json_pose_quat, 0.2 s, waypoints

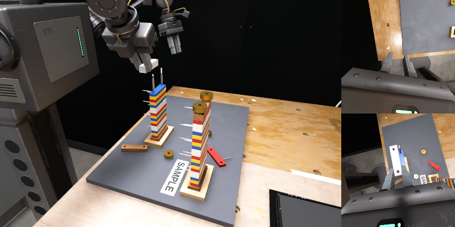R 422 -91 275, 8 56 -83, 99 -15 0, 19. L 425 348 219, 27 -13 -95, -44 -90 0, 29. Base. Camera 612 -628 436, -19 86 -48, 98 21 -1
{"right": {"position": [0.422, -0.091, 0.275], "rotation": [0.193, -0.725, -0.622, -0.222], "gripper": 0.019}, "left": {"position": [0.425, 0.348, 0.219], "rotation": [0.032, 0.963, -0.222, 0.147], "gripper": 0.029}, "base": [0.000, 0.000, 0.000]}

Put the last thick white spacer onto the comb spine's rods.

{"right": {"position": [0.438, -0.076, 0.269], "rotation": [0.193, -0.725, -0.622, -0.223], "gripper": 0.009}, "left": {"position": [0.425, 0.347, 0.219]}, "base": [0.000, 0.000, 0.001]}
